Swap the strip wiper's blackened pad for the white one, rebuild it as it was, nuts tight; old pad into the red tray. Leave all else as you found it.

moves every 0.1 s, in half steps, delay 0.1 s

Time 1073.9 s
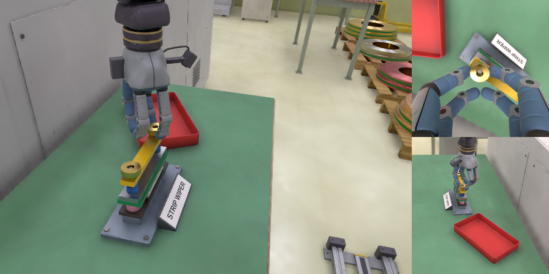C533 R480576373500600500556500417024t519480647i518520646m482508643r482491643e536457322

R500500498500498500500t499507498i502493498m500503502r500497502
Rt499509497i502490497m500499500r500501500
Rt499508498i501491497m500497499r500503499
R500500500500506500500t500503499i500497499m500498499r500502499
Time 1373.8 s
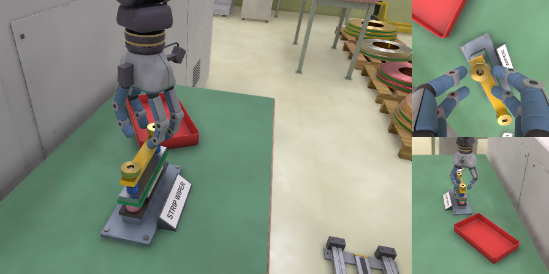C533 R481576372500600501583501444032t519476647i518524647m482524647r482476647e537456321

Ri500495500r500504500
Rt500503499i500496499m500496499r500505499
Rt500507498i500491497m500492497r500509497
Rt500511496i500486495m500487495r500513495
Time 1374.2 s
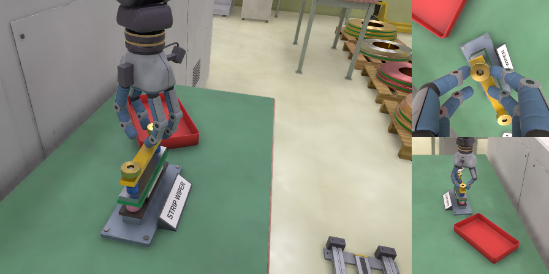C533 R481576372500600501583501444027t519479647i518521647m482518647r482482646e537456321

Ri500486495m500489495
R500500500498498500500t500513496i500484495m500491497r500509497
R502500500500490500500i500483494m500495498
R504500498500478500500i500484494
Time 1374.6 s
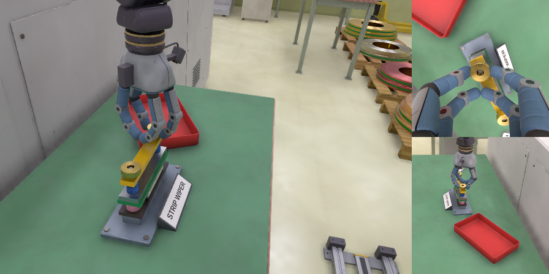C533 R481576372499600500584500446024t519480646i518521646m482507642r482493642e537456322

R508500497500458500500t500510497i500486496m500499500r500501500
R510500497500440500500t499508497i500489497m500502501r500498501
R514500496502414500500t499506498i500492498m500505502r500495502
R516500498502394500500t499505498i500494498m500506502r500494502
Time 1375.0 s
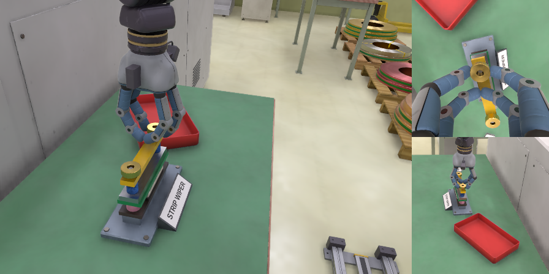C533 R482576372500600500597500476024t519480647i518521647m482508643r482492643e538455321

R516500502502384500500t499505499i500495499m500506502r500494502
R517500506500382500500
R515498508500382500500t500507498i500491498m500499500r500501500
R514500513500382500500i500489497m500497499r500503499
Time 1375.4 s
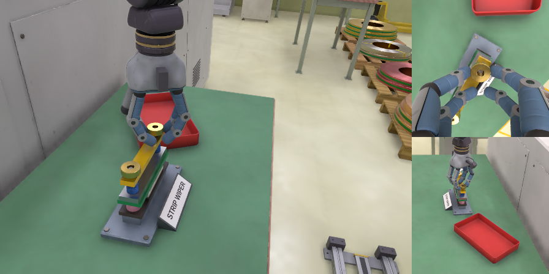C533 R485576372500600500590500544026t519480647i518522647m482513645r482487645e539455321

R510500515502382500500i500490497m500498499r500502499
R508500517502380500500t499505498i500492497m500501500r500499500
R506500515502380500500t499504499i500494498m500503501r500497501
R500500518500382500500i500495498
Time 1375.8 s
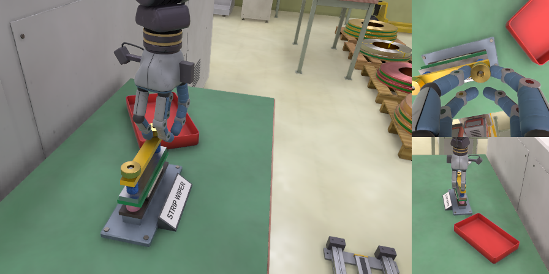C533 R488576375500600500518500598025t519480647i518521647m482512644r482488644e540455322

R498500516500382500500t499506498i500492498m500500501r500499500
R494500517500382500500m500499500r500501500
R490498515502380500500
R487500514502380500500t500505498i500493498
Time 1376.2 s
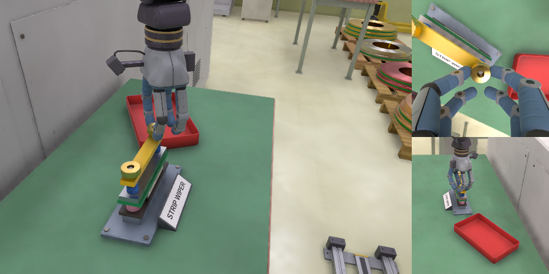C533 R487576378500600500440500580025t519480647i518521647m482513645r482487645e539456324

R485500510500382502500i500494498m500501500r500499500
R483500508500382502500
R482498504500382500500i500493498m500499500r500500499
R482498498502380500500t499508498i500490497m500496499r500504499
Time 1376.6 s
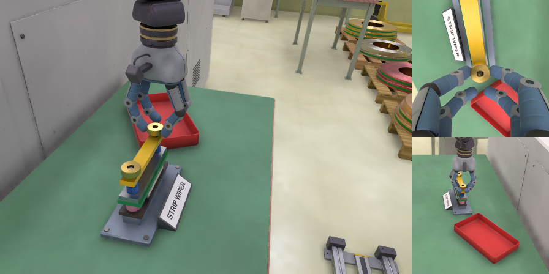C533 R484576380500600500401500510025t519480647i518521647m482514645r482487645e537458326

R481500496502382500500t499511496i500487496m500493497r500507497
R483500492502382500500i500486495m500493497r500507497
R485500490500382502500t499510497i500488497m500497499r500503499
R486500487500380502500t499509497i500491497m500501500r500499500
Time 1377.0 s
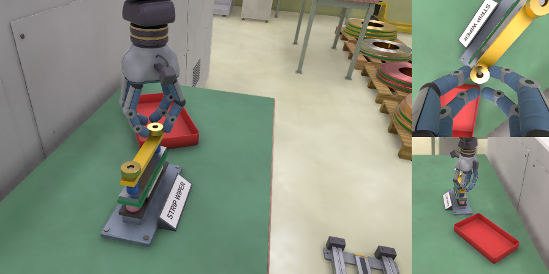C533 R480576379500600500425500434024t519480647i518520646m482507643r482493642e536458325

R490500483500380500500t499507498i500492498m500504502r500496502
R490500483502382502500i500493498
R498500482502382500500i500494498m500504501
R502500482502386500500t499507498r500498501
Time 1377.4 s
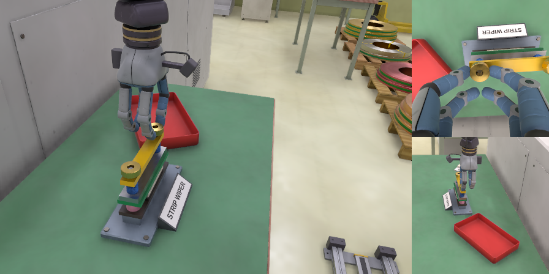C533 R479576376500600500488500401025t519479647i518520647m482510644r482490644e535458324

R504500483500404500500t500506498i500495498r500498500
R505500489500428500500
R503500494500460500500t500508498i500492498m500499500r500501500
Rt500510497i500489497m500496499r500504499
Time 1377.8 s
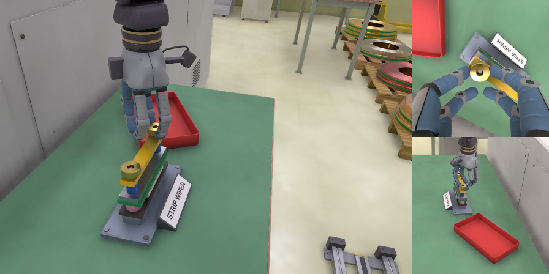C533 R480576373500600500556500417025t519479647i518521646m482512644r482488644e536457322

Rt499511496i500487496m500494498r500506498
Ri500488496r500504498
Rt500507498i500492498m500499500r500501500
R500500500500506500500t500502500i500497500m500502501r500498501
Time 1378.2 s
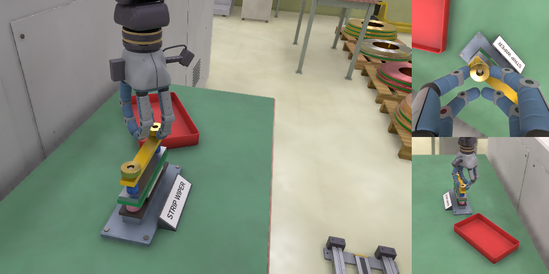C533 R480576373500600500558500418024t519480647i518520646m482508643r482492643e536457322

R498500500500514500500t500499500i500501500m500503501r500497501
R496500502500528500500m500503501
R497500506498544500500t500499499i500501499m500503500r500497500
R497500510498574500500i500501499m500503500
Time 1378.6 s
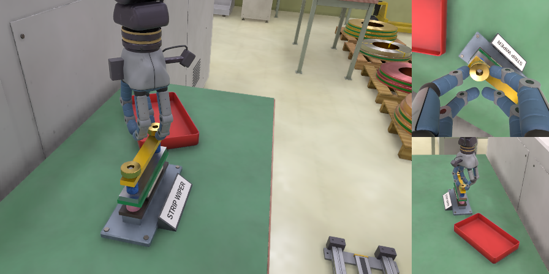C533 R479576374500600500546500411028t519478647i518521647m482510644r482490644e536457323

R498500516500598500500t500497500i500503500m500504500r500496500
R500500516500612500500t500494500i500507501m500511502r500489502
R502500518498616500500t500493499i500507500m500513502r500486502
R506500515498616500500t500497499i500505500m500512502r500487502
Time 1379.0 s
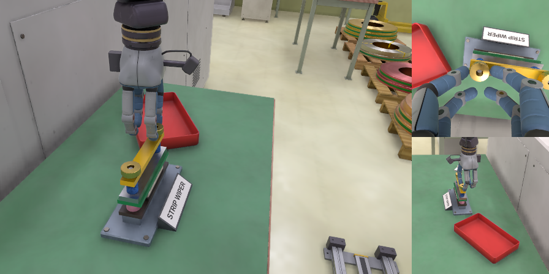C533 R479576377500600500480500402036t519473647i518525647m482517645r482483644e535458324

R510502515500616500500i500501500m500508502
R514500513500616500500t500501500r500496501
R515500510498616500500r500498501
R517500506498616500500m500501500
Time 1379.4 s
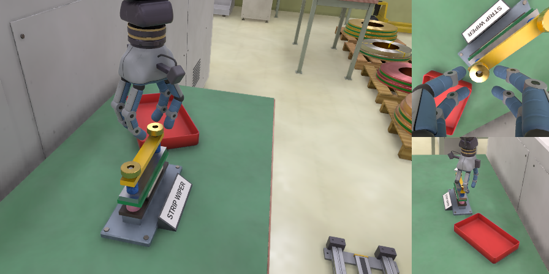C533 R481576380500600500415500448040t519472646i518528647m482527647r482473646e536458326

R517500504498616498500m500501500
R516500500498616498500
R516500498500614500500
R517500494500614500500
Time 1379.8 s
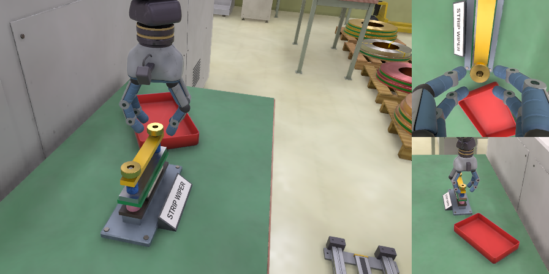C533 R484576380500600500403500526040t519472646i518528647m482528647r482472647e538457325

R515500490500616500500
R511500487498616500500
R508500485498608500500
R505502491498570500500
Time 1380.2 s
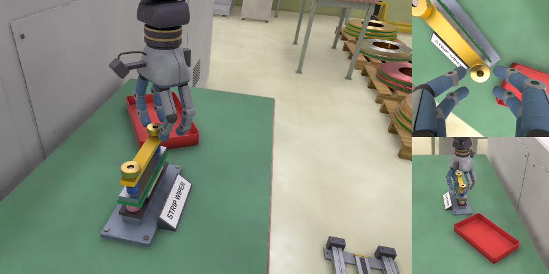C533 R487576378500600500452500587040t519472646i518528647m482528647r482472647e540456324

R502500496500530500500
hold
hold
Rt500501501i500498500m500498500r500502500
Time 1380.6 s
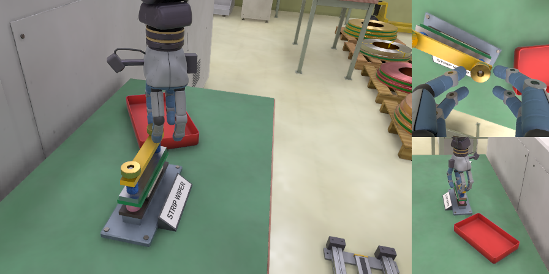C533 R488576377500600500472500596040t519472646i518528647m482528647r482472647e540455323

Rt500504501i500495500m500495500r500505500
Rt500508500i500495500r500505500
Rt500506500i500495500m500495500r500505500
Rt500506500i500495500m500494500r500505500
Rt500502500i500498500m500498500r500502500
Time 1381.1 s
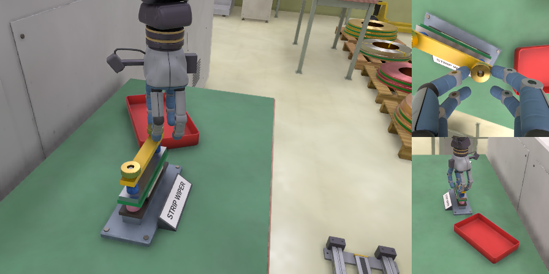C533 R488576377500600500472500596028t519478647i518523647m482522647r482478647e540455323

Rt500504498i500493498m500494498r500506498
Rt500508497i500487496m500489496r500511496
R500500500500498500500t500511495i500483493m500485494r500515494
R500500502500490500500t500511496r500511496
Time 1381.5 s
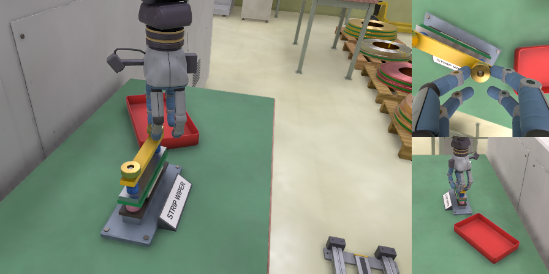C533 R487576377500600500472500596025t519480646i518521647m482514644r482486644e540455323

R500500504500478500500t500512496i500482493m500492497r500508497
R499500506500458500500i500482494r500504499
R495498509500440500500
R493498511502420500500
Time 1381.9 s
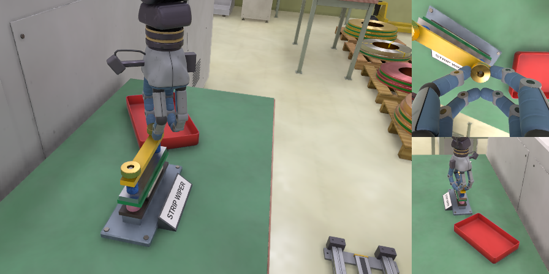C533 R487576378500600500453500588024t519481646i518521646m482506642r482493642e539456324

R491500511502404500500i500484495m500498500r500502500
R487500510502396500500t499511496i500485495m500499500r500501500
R485500506500394500500i500486495m500500501r500500501
R485500506500394500500t498509497i500488496m500501500r500499500
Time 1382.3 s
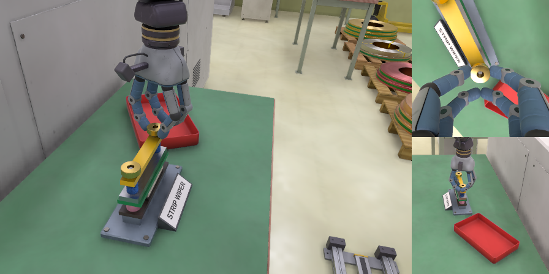C533 R485576379500600500409500541023t520481646i518520646m482507642r482493642e538457325

R485500506500394500500t498508498i501489497m500502501r500498501
R484498502502394502500t499507498i501491498m500503501r500497501
R484498500502394502500i501491498m500503501r500497501
R485500494502394500500t499506498i501493498m500504501r500496501
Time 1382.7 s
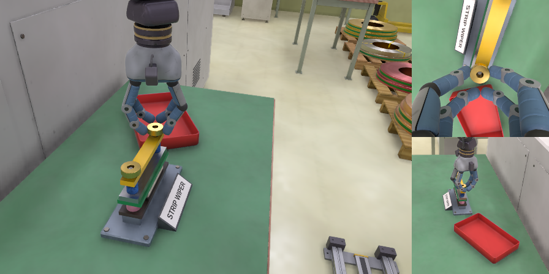C533 R482576380500600500403500478024t519480647i518520646m482508643r482491643e537458326

R485500494502396500500t499506498i501494498m500504501r500496501
R487500489500396502500i501493498
R490500485500396500500t500509497i501490497m500499500r500501500
R492500485500394500500t500512496i501486495m500494498r500506498
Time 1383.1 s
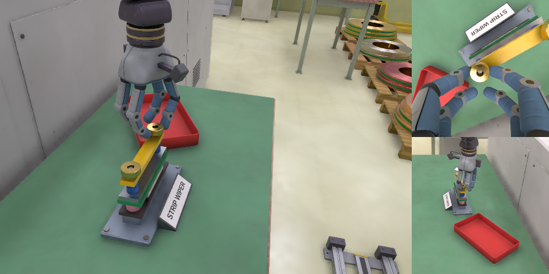C533 R480576378500600500450500413025t519479647i518521647m482513644r482487644e535458325

R496500482500394500500t500513495i501485494m500492497r500508497
R500500484500396502500t499512496i501485495
R500500484502398502500t498511496i501488496m500499499r500501499
R502500486502412500500t499508497i501491497m500504501r500496501
